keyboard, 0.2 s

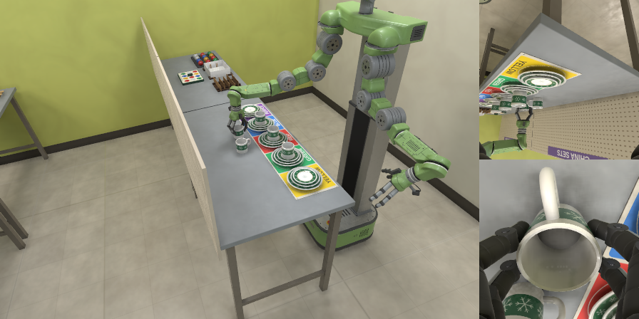R -84 1042 1655, 0 100 0, 84 0 55, 52, tips 18 -34 146, 18 34 146, -18 34 146, -18 -34 146. L 525 945 966, -56 74 36, -54 0 -84, 126, tips 19 101 127, 18 -102 129, -18 -102 128, -18 102 129. Base. Camera 1919, -4 61 79, 100 7 0

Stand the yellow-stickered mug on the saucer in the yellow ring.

R> d2 r22 w1 x15
